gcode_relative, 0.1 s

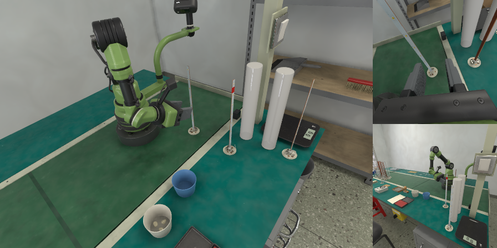R 226 54 924, 8 92 -39, 99 -12 -6, 39. Camera 627 -333 1313, -55 55 -63, 75 65 -9

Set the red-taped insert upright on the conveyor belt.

G91 G1 X11.6 Y0.1 Z11.2 A-3.0 B0.2 C-0.5 S38.7
